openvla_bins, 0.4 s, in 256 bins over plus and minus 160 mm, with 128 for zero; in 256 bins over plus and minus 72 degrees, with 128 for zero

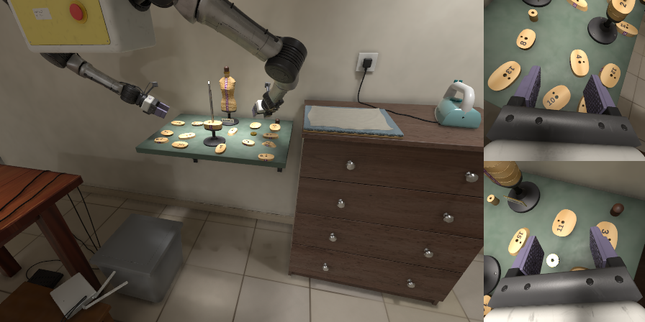R 101 -249 1199, -20 11 97, 96 -16 21, 72. L -391 -250 1208, 84 41 35, 11 50 -86, 67. Base. Camera 1340, -3 -86 -51

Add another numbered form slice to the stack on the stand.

174 132 156 129 149 141 194 128 128 128 128 128 128 181 128 128 128
